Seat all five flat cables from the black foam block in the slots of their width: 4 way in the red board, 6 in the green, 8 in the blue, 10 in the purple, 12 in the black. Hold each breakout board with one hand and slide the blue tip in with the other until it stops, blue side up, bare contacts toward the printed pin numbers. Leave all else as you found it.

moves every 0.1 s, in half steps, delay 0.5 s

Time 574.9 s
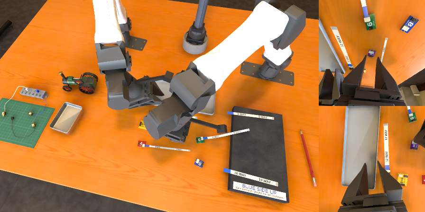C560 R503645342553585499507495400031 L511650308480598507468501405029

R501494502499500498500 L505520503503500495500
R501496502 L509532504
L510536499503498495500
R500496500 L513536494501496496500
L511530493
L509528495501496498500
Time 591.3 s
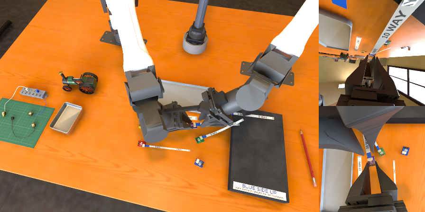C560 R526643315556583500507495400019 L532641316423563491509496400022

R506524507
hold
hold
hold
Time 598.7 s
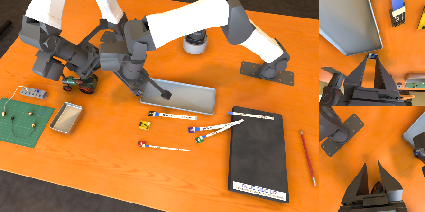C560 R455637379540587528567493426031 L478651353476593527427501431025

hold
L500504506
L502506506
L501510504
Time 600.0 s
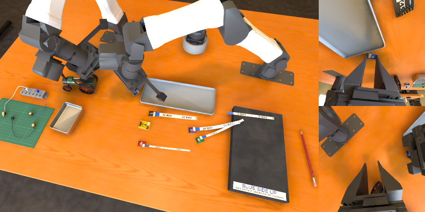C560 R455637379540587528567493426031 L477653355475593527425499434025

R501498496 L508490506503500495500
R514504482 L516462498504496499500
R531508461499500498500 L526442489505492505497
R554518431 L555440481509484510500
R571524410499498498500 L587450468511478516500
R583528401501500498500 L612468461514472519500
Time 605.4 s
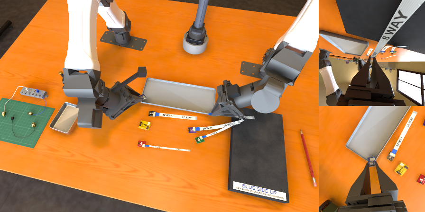C560 R488645338549585520546494412019 L537645325424565504495500400008

R525488491 L437494488500492500500
R514488498 L458496491
L474498495
hold
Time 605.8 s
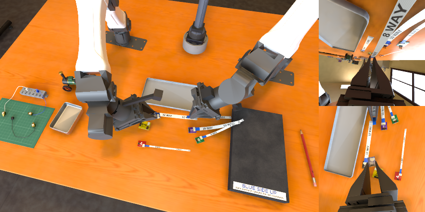C560 R499643322554584506518496402019 L519643322423564496506501400008

R508490500
hold
hold
R504494499498500499500 L495506497501498502500
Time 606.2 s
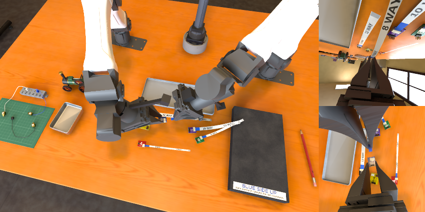C560 R502642320554584505515496401019 L510643321424564493510501400008

R502496499 L497512497503500503500
R502496499500500500500 L494514500504500505500
L494514502504500505500
L498514501503500503500
hold
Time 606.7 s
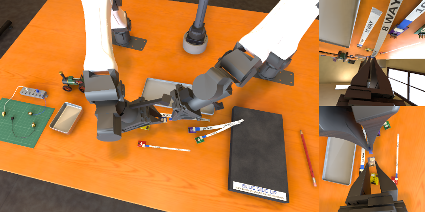C560 R503642320554584504515496401019 L509643321423564493510501401008

hold
hold
L502502501501500502500
L501496502500500506500
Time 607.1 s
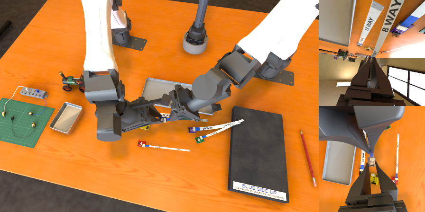C560 R503642321554584505515496401019 L508643320421561493510501400008

L501496502500500508500
L501496502501500510500
L501504502502500506500
L499510502
L492504502
L485498500499500502500
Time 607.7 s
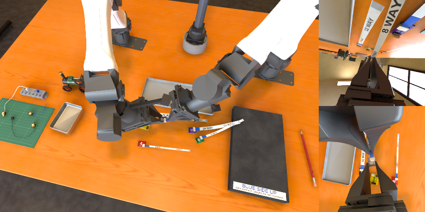C560 R502642321554584505515496401019 L507643320420560493510501400008

L485486498497500505500
L482476497496502507500
L481472497
L480470495494502510500
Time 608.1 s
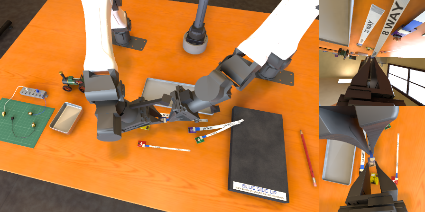C560 R502642321554584505515496401019 L507644321418557493509501400008

L480470495
hold
hold
R506494500499500498500 L479476491
R508492500499500496500 L480480487497502511500
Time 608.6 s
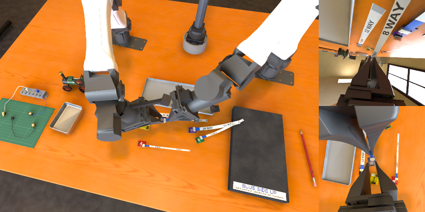C560 R502642321554584505515496401019 L507644321419558493509502400008

R513492503500498494500 L475476486495502512500
R518490503 L472472487494504514500
R520488505500498492500 L471470485494502514500
R522488504500496492500 L469470486
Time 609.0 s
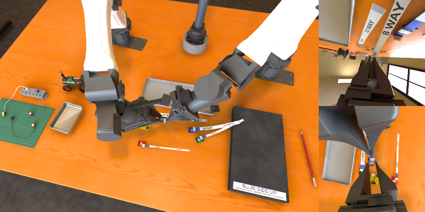C560 R503642321554584505515496401019 L507644321419558493509501400008

R522488506
hold
hold
R527486507501496489500 L462464490490504517500
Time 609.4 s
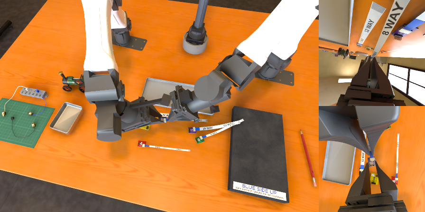C560 R503642320554584505515496401019 L507644321418557494509502400008

R531484508 L453458494489506520500
R538480510502494485500 L444446492486508525500
R545478515503492482500 L435434491483510529500
R555474518502490479500 L425420490480510534500
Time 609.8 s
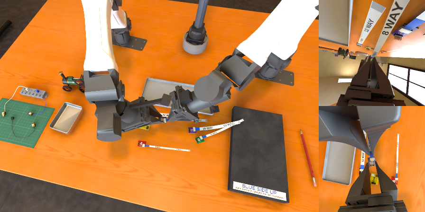C560 R503642321554584505515496401019 L506644320418557493509502400008

R564470520503490474500 L414406488476512542500
R571466524505488472500 L407392486473514547500
R578462526504486470500 L399380486471516552500
R583460529506486467500 L394372485469516554500
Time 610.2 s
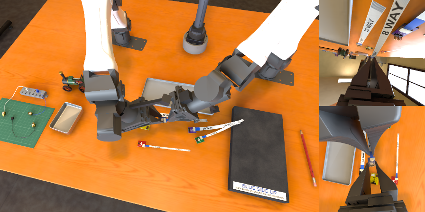C560 R503642321554584505515496401019 L506643321418557494509502400008

R585460531 L391364486468518557500
R587458530505486465500 L390362484
L390362484
hold
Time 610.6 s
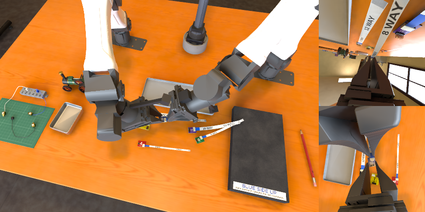C560 R504642321555583505515496401019 L505643321417556493509501400008

L391360486466518559500
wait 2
R581462530506486467500 L399374486471516554500
R571466524505488472500 L408392490473516547500
R557472518502490479500 L425414491479512537500
R538480510500494485500 L442438493487508526500
R522488504500496492500 L462466496492504515500
R506494500499498498500 L482488501499502502500
R499498496498500501500 L492500502501500498500
R492500492497502503500 L499510504503498495500
L501510504503498495500
L501510504
hold
